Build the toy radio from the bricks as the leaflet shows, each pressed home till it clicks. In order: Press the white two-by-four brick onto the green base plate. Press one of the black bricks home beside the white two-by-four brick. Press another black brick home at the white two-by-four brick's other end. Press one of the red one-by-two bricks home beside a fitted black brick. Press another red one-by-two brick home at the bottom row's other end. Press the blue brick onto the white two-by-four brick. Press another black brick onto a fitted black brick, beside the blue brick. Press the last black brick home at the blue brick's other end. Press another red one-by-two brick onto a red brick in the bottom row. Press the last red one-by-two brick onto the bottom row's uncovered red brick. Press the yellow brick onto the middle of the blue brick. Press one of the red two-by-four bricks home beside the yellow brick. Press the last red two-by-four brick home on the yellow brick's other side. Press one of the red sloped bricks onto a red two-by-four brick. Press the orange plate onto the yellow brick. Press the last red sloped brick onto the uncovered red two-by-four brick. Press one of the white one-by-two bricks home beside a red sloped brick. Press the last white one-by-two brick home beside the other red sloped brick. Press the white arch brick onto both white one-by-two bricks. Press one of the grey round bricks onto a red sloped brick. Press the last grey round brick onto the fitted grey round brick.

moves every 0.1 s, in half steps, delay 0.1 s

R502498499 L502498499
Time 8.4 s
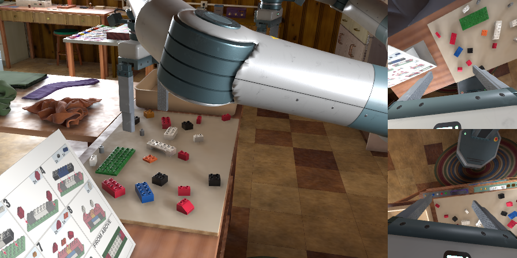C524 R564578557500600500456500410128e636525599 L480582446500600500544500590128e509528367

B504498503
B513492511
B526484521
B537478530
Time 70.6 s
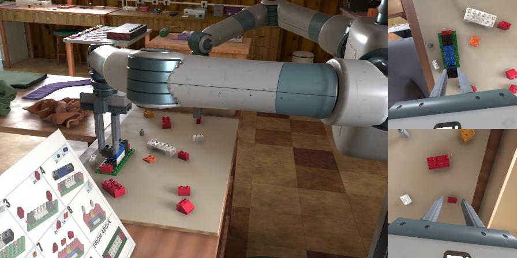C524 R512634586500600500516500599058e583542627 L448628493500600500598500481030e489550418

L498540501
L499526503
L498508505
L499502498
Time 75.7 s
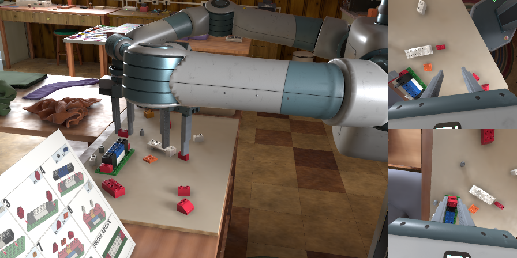C524 R453628524500600500598500480030e527542564 L494625492500600500581500441058e490545408

R504498503 L501500502
hold
hold
L503498501
L503498501
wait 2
R504512500
R504524498
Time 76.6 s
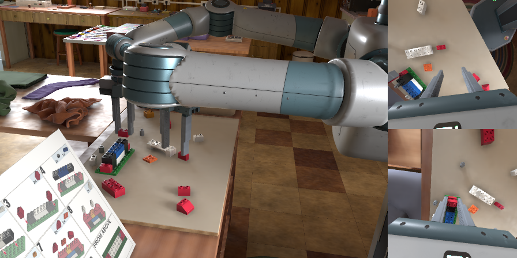C524 R454628525500600500598500481030e527542564 L494625492500600500580500441058e489546408

R504536495
R503538494
R505526493
R506508494498500501500
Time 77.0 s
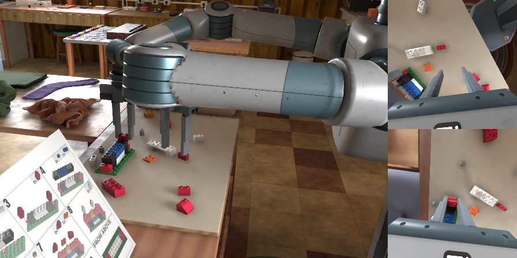C524 R454633524500600500598500481030e526544564 L494625492500600500580500441058e489546408

R505500502
R506500506
R499500503
R497500499
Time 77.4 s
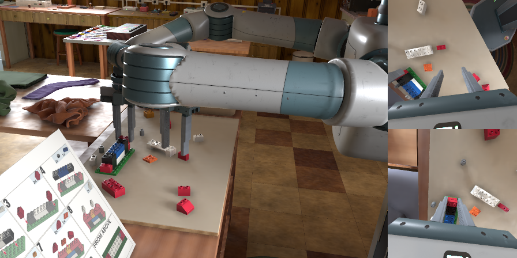C524 R454634524500600500598500480030e527545565 L494625492500600500580500441058e489546408

R501502497
R507504496
R506516499
R504530500
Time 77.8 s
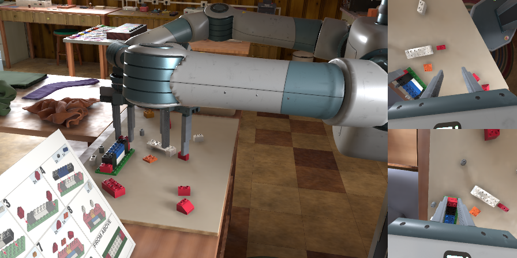C524 R454634524500600500598500480030e526545564 L494625492500600500580500441058e489546408

R503532501
R503526501
R503514501
R503502501
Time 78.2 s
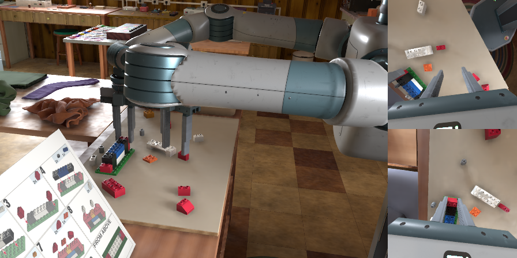C524 R454634524500600500598500480030e526546564 L495624492500600500580500441058e489546408

R503500501
hold
hold
hold
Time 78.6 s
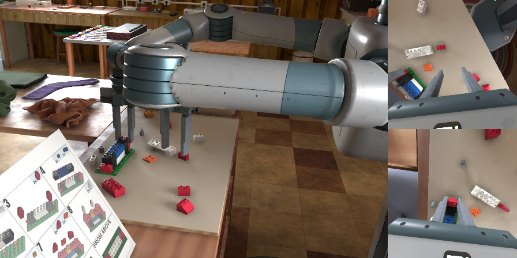C524 R454634524500600500598500481030e526546564 L494625492500600500580500441058e489546408

hold
hold
R503500501500500500528 L503498501500500500484
hold
hold
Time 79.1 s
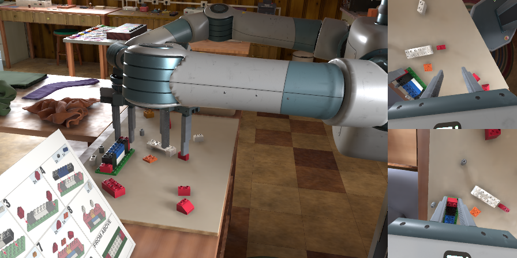C524 R454635524500600500598500481048e526546564 L494625492500600500581500441049e489546408

hold
R503480505500498500500 L506504515
R505452518500494500500 L513512541
R511436549500486500500 L521526568
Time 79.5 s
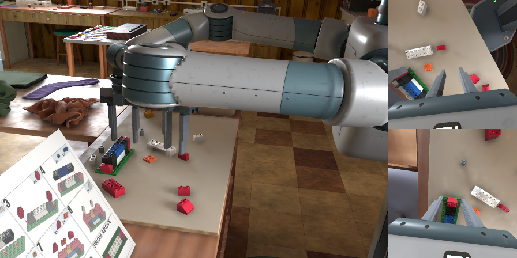C524 R454634524500600500598500481058e526546564 L495625493500600500580500441042e489546408

R518442595500472500500 L526536586
R524462637500462500500e541478587 L528540589
R528482665500454500500 L526540581
R531498674500450500500 L518532563
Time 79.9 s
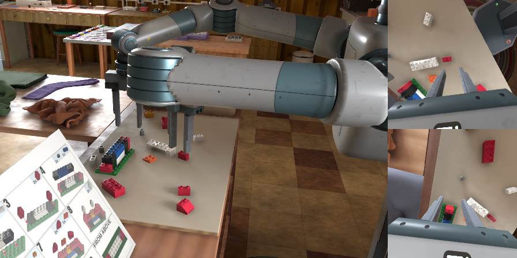C524 R456626539500600500600500495058e530541573 L498630505500600499580500441042e489549420

R533510678500448500500
R532518676500448500500
R530524673502450499500
R529528662502454499500 L502500499
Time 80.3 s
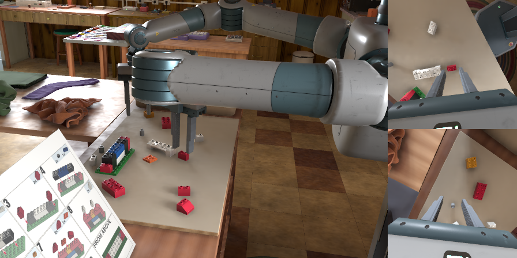C524 R460627566500600499597500522058e539541589 L500634511500600499581500441042e490552428

R526528648502458499500
R523528626501464502500
R520528603501470502500
R515520574501478502500
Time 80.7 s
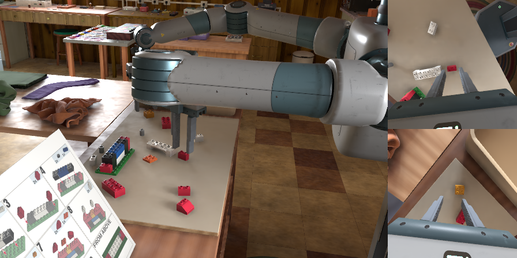C524 R464632589500600499590500543058e546546599 L500634511500600500581500441042e490553428

R510512544502486499500
hold
hold
hold
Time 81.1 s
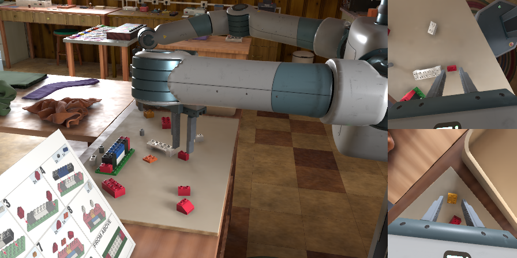C524 R465635596501600499586500550058e549549602 L500634511500600500581500441042e490553428

hold
hold
R501498497
hold
L501498497
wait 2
L500512496500502500500e500504500
L498524496500504500500
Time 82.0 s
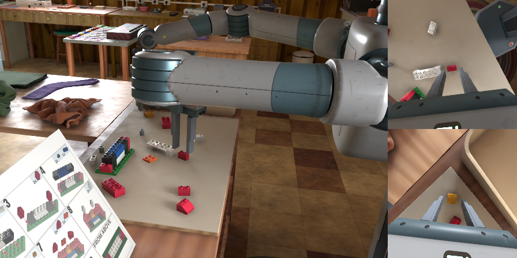C524 R465635596501600500586500550058e548549602 L500634511500600500580500441042e490553428

L498532496
L499530498
L501524497
hold
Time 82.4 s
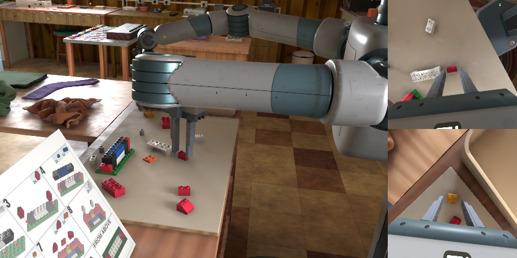C524 R465635596501600500586500550058e548549602 L499638511500600500580500439042e490554428

L504508498
hold
hold
hold
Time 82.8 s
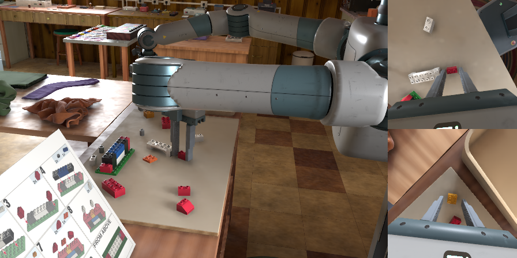C524 R465635596501600500586500550058e548549602 L499640511500600500579500439042e490556429

L501498497
hold
L501498497502500499460
L501498497502500499460
L501498497500500500460
L502498499500500500490
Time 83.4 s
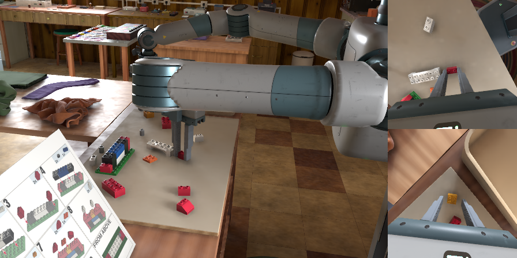C524 R465635596501600500586500550058e548549602 L499640511500600500579500439030e490556428

L501492497500500500490
L494466494500498500490
L480436488501496502500
L443424470500486500500
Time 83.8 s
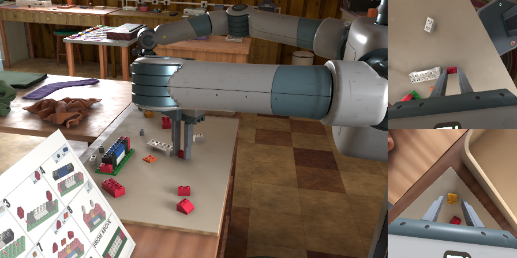C524 R465635596501600500586500550058e548549602 L499638511500600500580500440030e490555428

L402426449500476500500e496460443
L365440432500466500500e497466436
L346450422500462500500
L341460418500460500500
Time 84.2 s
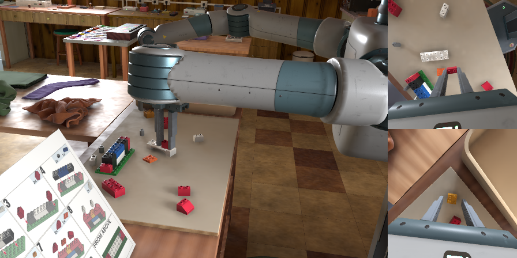C524 R465635596501600500586500550058e548549602 L484627504500600500587500450030e489549421

L344470419500462500500
L354484425501464502500
L368498433499468503500
L392510443499472503500
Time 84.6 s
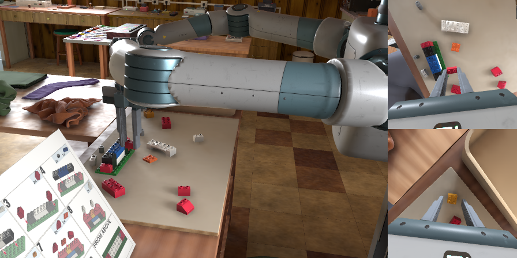C524 R465635596501600500586500550058e548549602 L460623492501600500595499468030e489547413

L413518454499478503500e498516505
L444520469499486503500e499514507
L470520482e501510506
Re493506492 L489514492
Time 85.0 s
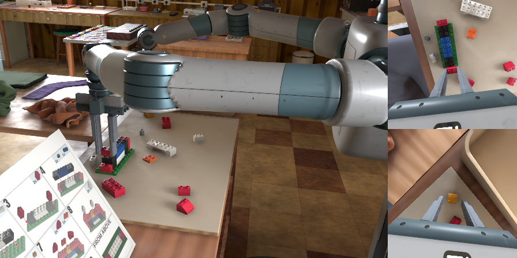C524 R465635596501600500586500550058e548549602 L446626485500600500598500480030e489550411

hold
hold
hold
hold
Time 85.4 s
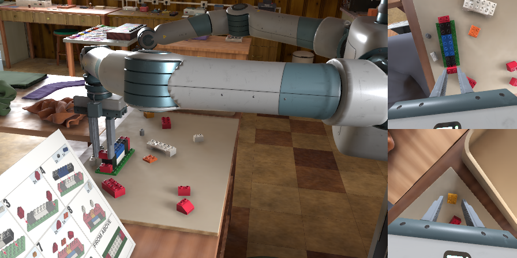C524 R465635596501600500586500550058e548548602 L446627485500600500598500480030e489549412

hold
L502512499
L503526501
R501496497501500502500 L503538501
L501538502
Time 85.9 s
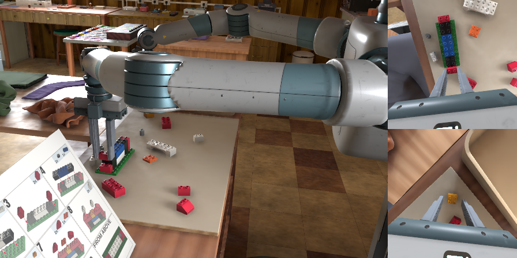C524 R465635596501600500586500550058e548548602 L446629485500600500598500480030e489550412

L500524504
L498508505
L499504498
L501504493
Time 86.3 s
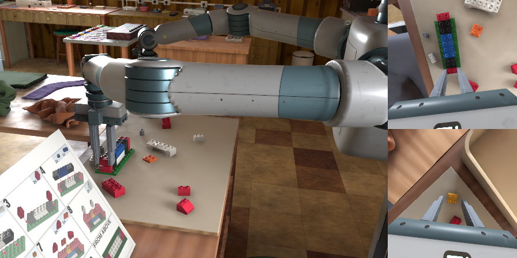C524 R465634596500600500586500550058e549548602 L446633486500600500598500480030e489553413

R502498499 L506502494
L509502500
L503502501
R504498498 L498504501
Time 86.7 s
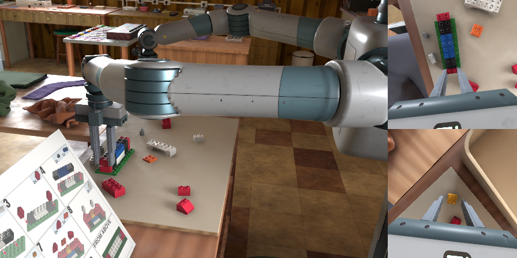C524 R465635596500600500586500550058e549548602 L446633486500600500598500480030e489553412

R502510499 L500518500
R502524499 L504530498
R502532499 L504530498
R499534498
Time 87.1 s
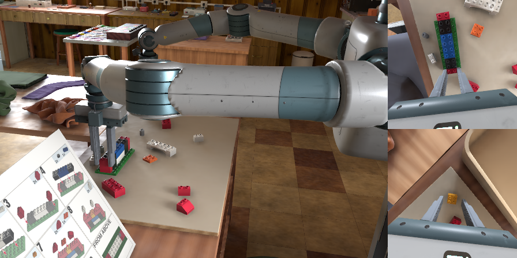C524 R465636596500600500586500550058e548549602 L446634486500600500598500480030e489554413

R499526498 L504516498
R499518498 L504504498
L504502498
hold
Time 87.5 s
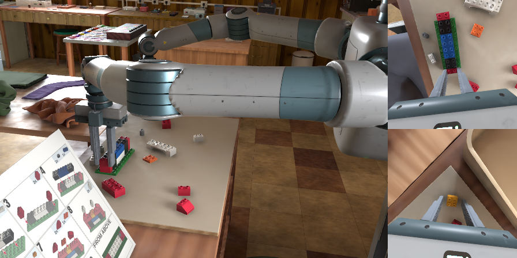C524 R465640596500600500586500550058e548552602 L446634486500600500598500480030e489554413

hold
hold
L504502498
hold
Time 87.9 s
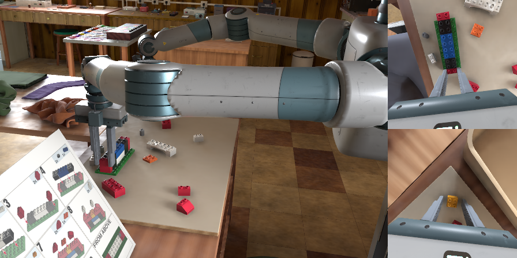C524 R465641596500600500586500550058e548552602 L446634486500600500598500480030e489554413

R503496496
hold
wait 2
R501498497500500500460 L504502498500500500528
R501498497500500500460
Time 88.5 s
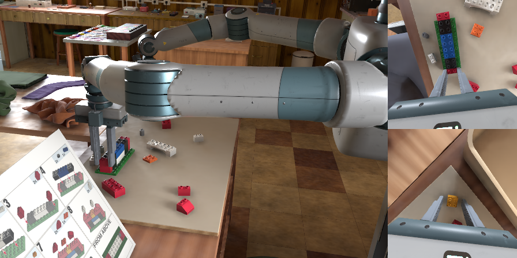C524 R465641596500600500586500550058e548552602 L446634486500600500598500480032e489554413

R501498497500500500460
R504498498500500500490
R503492496500500500490 L503492496500498500500
R501464490500502500490 L507468487500486500500
R498434476500504500500 L513444474500470500500
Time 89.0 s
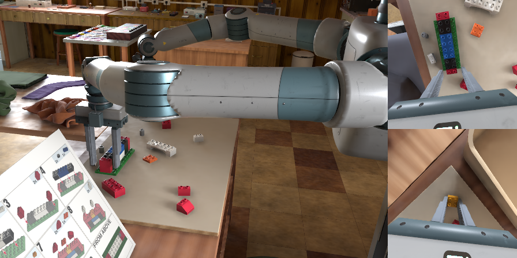C524 R465641596500600500586500550030e548551602 L446634486500600500598500480058e489553412

R490420431500516500500 L524450448500436500500
R483428382500526500500 L538472423500404500500e509476416
R477442340500536500500e450460434 L543506411500388500500
R473454321500540500500 L542526409502388499500
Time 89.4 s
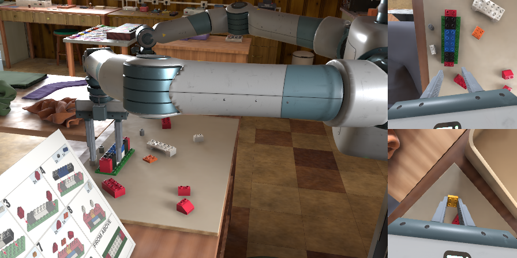C524 R463631588500600500589500545030e547546600 L449628480500600500600500506058e489550405

R471460313500542500500 L538534423502400499500
R472466310499542498500 L532534437500418500500
R472472310499544498500 L523524458499446498500
R472478310498544501500
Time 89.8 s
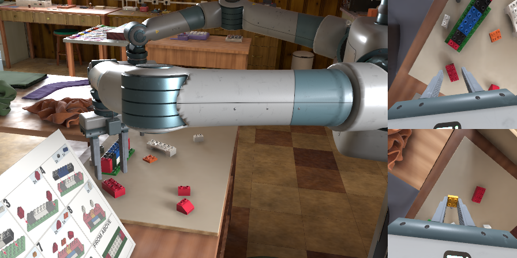C524 R459625560500600500597500525030e538540588 L454632467500600501581500558058e492550391

R472486310498544501500
R472494315498542501500 L504500498500496500500
R474502327498540501500
R478510346500536500500
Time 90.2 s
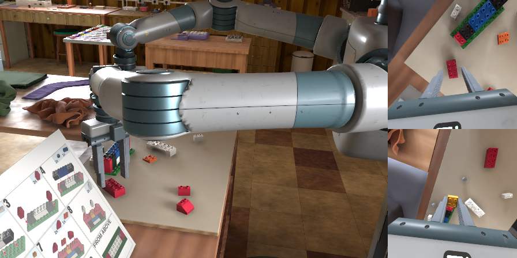C524 R454622531501600500600499501030e529539569 L456634464500600500573500568058e492551388

R482512371501530502500
R487514398501524502500
R491514434499516503500
R497516465
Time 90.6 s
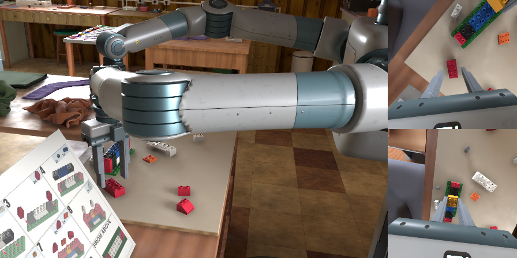C524 R450624508501600500598500483030e523542549 L456634464500600500573500568058e492551388

R500512488
hold
hold
hold
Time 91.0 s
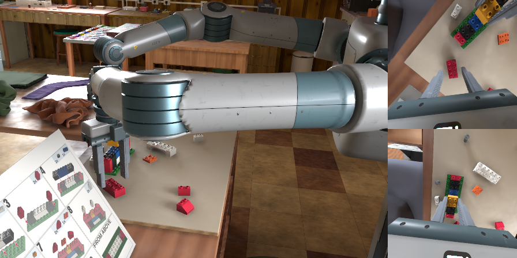C524 R450626505500600500598500480030e523543548 L456634464500600500573500568058e492551388

hold
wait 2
R505500504 L504496503
L505496504
hold
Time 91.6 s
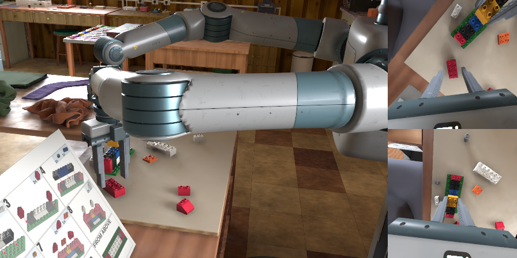C524 R450627505500600500598500480030e523543548 L456634464500600500573500568058e492551388

hold
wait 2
R503512501
R504522500502498499500
R502520504
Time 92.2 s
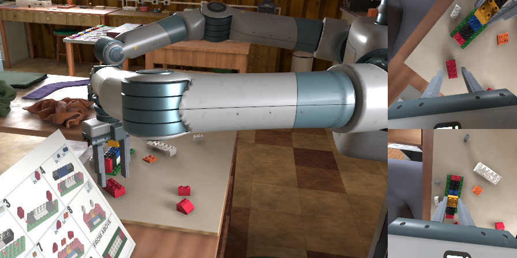C524 R450627505500600500598500480030e523543548 L456634465500600500573500568058e492551389

R500506504
R500502500500500500500
R502502495
R507504496
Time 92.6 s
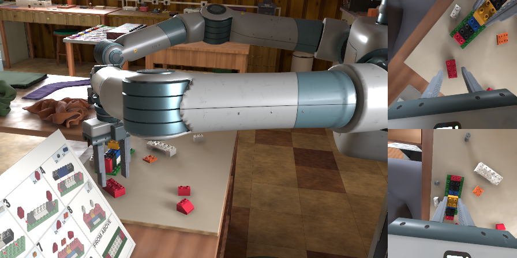C524 R450629505500600500598500481030e522545547 L456634464500600500573500568058e492551389

R512504500
R506504503
R498506505 L503500501
R500522504 L501510502
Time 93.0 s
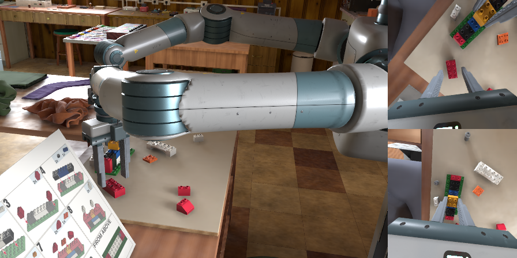C524 R450629505500600500598500481030e522544548 L456634465500600500573500568058e492551389

R503540501 L500524504
R503542501 L498532505
R505534502 L500534504
R504520503 L499526503
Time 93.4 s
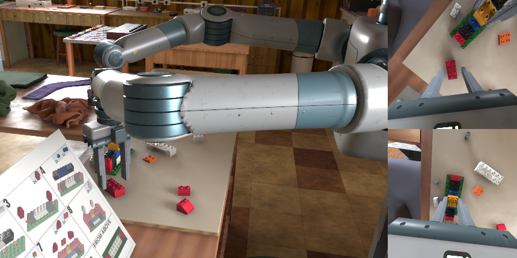C524 R450630505500600500598500480030e522546546 L456636465500600500573500568058e492553389

R504504503 L498518501
R505500502
hold
hold
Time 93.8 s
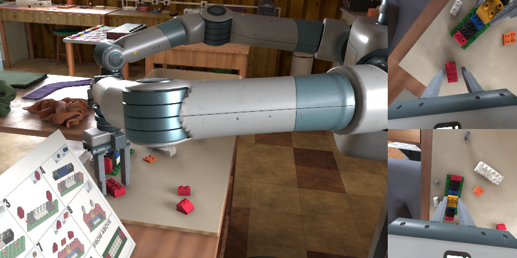C524 R450630505500600500598500481030e522545547 L456640465500600500573500568058e492555390

hold
hold
hold
R504500503500500500528 L503498501500500500460
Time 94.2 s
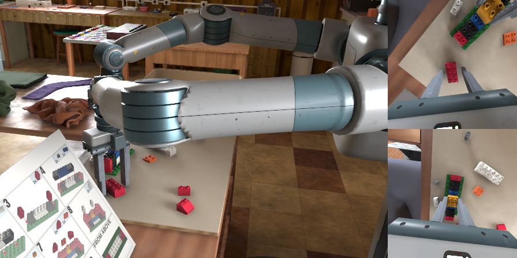C524 R450630505500600500598500480030e522545547 L456640465500600500573500568058e492555390

L503498501500500500460
L503498501500500500460
R503498501 L504498503500500500490
R503490501 L503498501500500500490
R504478500 L503498501500500500490
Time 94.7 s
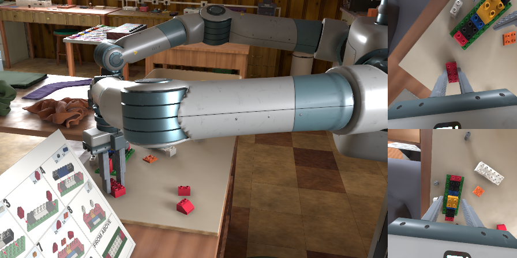C524 R450630505500600500598500480058e522545547 L456640465500600500573500568030e492555389

R508460511500498500500 L502482504500502500500
R518444533500496500500 L502454504500504500500
R535444568500490500500 L496424523500520500500e496458523
R553458610500486500500e537454614 L488400550498546501500
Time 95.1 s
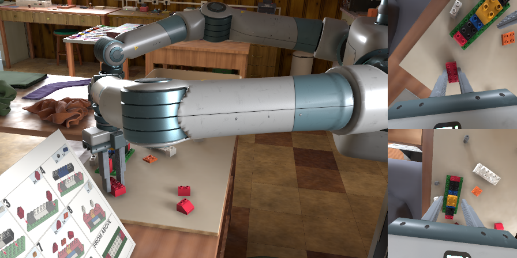C524 R450626506500600500598500481058e523542549 L456638465500600501574500568030e492554389

R570480642500482500500 L479400579498574501500
R577500663500480500500 L475416600498594501500
R582516667499478498500 L473442606500600500500
R582526667499478498500 L475464600500596500500
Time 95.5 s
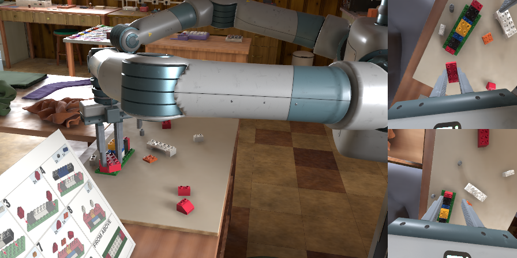C524 R459621525500600501599501489058e530535570 L453624474500600500591500542030e490546399

R583532664499478498500 L477482588501586502500
R582538663499478498500 L480496572501572502500
R577542654500480500500 L487506552501554502500
R569542640500480500500 L492514532
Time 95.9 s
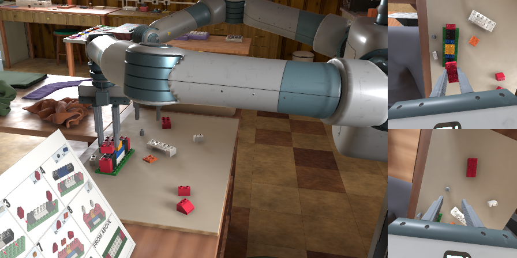C524 R471626550500600500600500501058e542536593 L449620489501600500600499495030e489546414

R561540620500484500500 L498516513501516502500
R548536597500486500500
R537528569e533516536
R522516540
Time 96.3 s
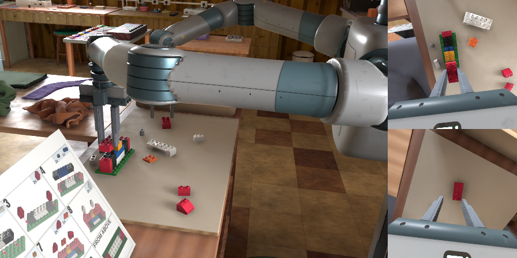C524 R480632571499600500599501511058e555540607 L448622493500600500598500481030e489548418

R512506518502498499500
hold
hold
L502498499
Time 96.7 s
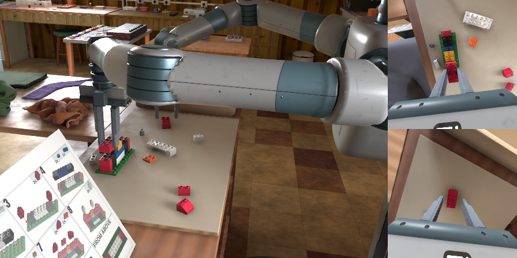C524 R483635576500600500599500513058e557540610 L448623493500600500598500481030e489548418

hold
R501498497
hold
R499498494 L501498497
R499498494
hold
L503498496
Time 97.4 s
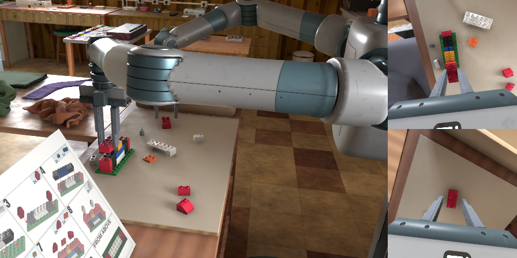C524 R483635576500600500599500513058e557540610 L448623493500600500598500481030e489548418

hold
hold
hold
L499500498
L498504496500502500500
